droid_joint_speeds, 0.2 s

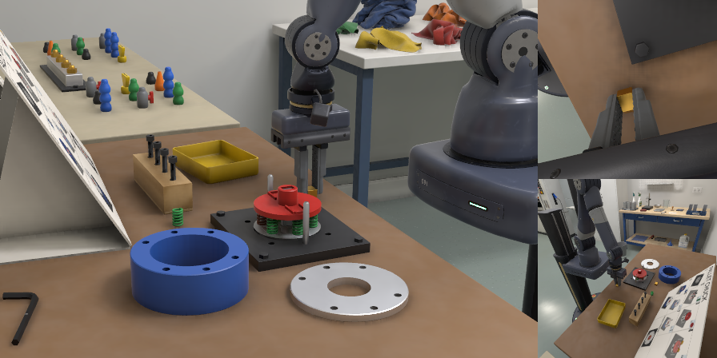R joints 22 33 120 0 28 -104, 338 -110 881, -1 0 -100, 99 -13 -1, 15. Torso joints 538. Base. Camera 1043 947 1329, -48 -81 -33, -86 51 0

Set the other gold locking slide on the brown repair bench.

[0.00, 0.08, 0.01, 0.00, -0.09, 0.00, 1.00, -0.001, 0.000, 0.000, 0.00]
